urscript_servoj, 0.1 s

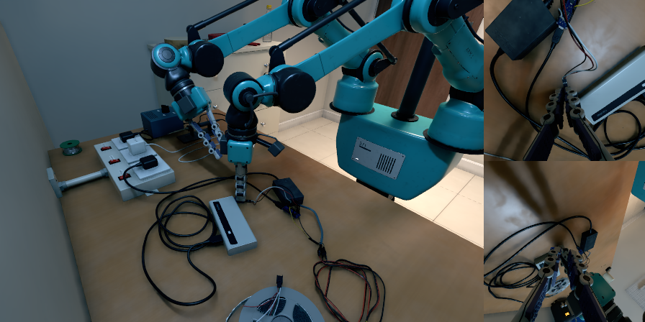R joints 11 59 111 34 109 -53, 676 -160 104, -22 58 -78, -67 49 56, 15. L joints -20 58 117 0 90 -25, 680 -65 23, 0 0 -100, 72 70 0, 3. Torso joints 45. Camera 989 329 429, -52 -67 -53, -79 61 1
servoj([0.1842, 1.0350, 1.9300, 0.5992, 1.8960, -0.9168]) # right
rq_move(222) # right
servoj([-0.3578, 1.0079, 2.0418, -0.0004, 1.5670, -0.4442]) # left
rq_move(248) # left
set_torso([0.045])

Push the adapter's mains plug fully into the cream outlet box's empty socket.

servoj([-0.3554, 0.9889, 2.0258, 0.0065, 1.5638, -0.4553]) # left
rq_move(255) # left
